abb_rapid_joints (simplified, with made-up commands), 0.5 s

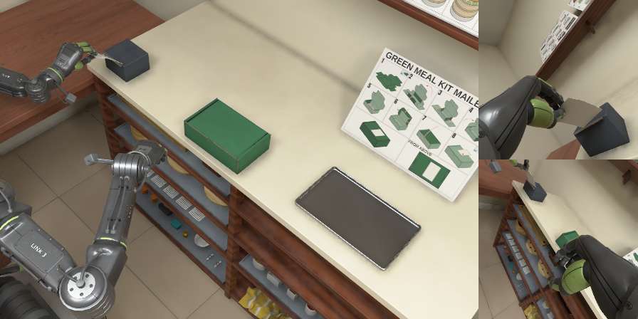R joints 69 88 -62 127 90 -47 6, 416 -272 1009, 16 13 -98, 80 56 21, 29, tips 15 25 125, 21 69 126, 4 69 125, -12 70 122, -27 72 109. L joints 58 49 -79 114 -35 -76 90, 596 227 1002, 85 24 -46, -47 -1 -88, 0, tips 16 -42 123, 23 -54 124, 6 -51 125, -10 -42 57, -22 -42 51. Torso joints 388. Base. Camera -78 -1029 2084, 49 43 -76, 69 -72 5
T_ROB_R: MoveAbsJ [69.3,88.2,-61.9,127.3,90.3,-47.5,5.8], v10, fine, tool0;
T_ROB_R: g_MoveTo 29.5;
T_ROB_R: Set_thumb [15.4,24.6,124.6];
T_ROB_R: Set_index [21.1,68.8,125.8];
T_ROB_R: Set_middle [3.7,69.3,125.1];
T_ROB_R: Set_ring [-12.2,69.8,121.9];
T_ROB_R: Set_little [-27.2,72.3,109.2];
T_ROB_L: MoveAbsJ [58.0,49.3,-79.1,114.0,-35.1,-76.1,90.4], v10, fine, tool0;
T_ROB_L: g_MoveTo 0.0;
T_ROB_L: Set_thumb [15.7,-41.8,123.3];
T_ROB_L: Set_index [23.0,-53.9,124.5];
T_ROB_L: Set_middle [6.2,-51.1,125.0];
T_ROB_L: Set_ring [-10.1,-41.7,56.6];
T_ROB_L: Set_little [-21.7,-41.6,50.8];
Set_torso [388.3];
Set_base [0.0,0.0,0.0];

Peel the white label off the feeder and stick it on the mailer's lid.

T_ROB_R: MoveAbsJ [69.2,88.1,-61.9,127.3,90.2,-47.5,5.8], v10, fine, tool0;
T_ROB_R: g_MoveTo 29.8;
T_ROB_R: Set_thumb [15.5,24.2,124.7];
T_ROB_R: Set_index [21.1,69.0,125.8];
T_ROB_R: Set_middle [3.7,69.4,125.4];
T_ROB_R: Set_ring [-12.2,69.7,122.0];
T_ROB_L: MoveAbsJ [60.8,50.1,-78.2,121.1,-31.0,-80.8,85.1], v100, fine, tool0;
T_ROB_L: Set_thumb [16.3,-53.2,119.1];
T_ROB_L: Set_index [21.9,-48.1,122.2];
T_ROB_L: Set_middle [5.5,-43.4,120.8];
T_ROB_L: Set_ring [-10.4,-41.6,56.8];
T_ROB_L: Set_little [-21.3,-41.6,50.5];
